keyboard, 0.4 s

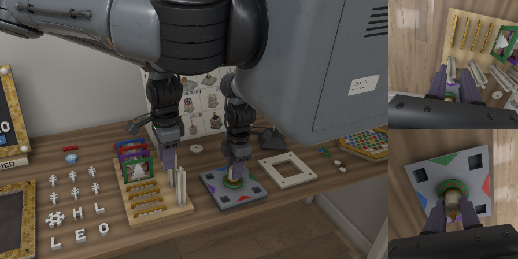R 135 678 787, 0 100 0, 34 0 -94, 29. L -63 560 691, 0 100 0, -35 0 94, 26. Base. Camera 749, 1 55 83, 100 -2 0

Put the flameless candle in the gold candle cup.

R> z18
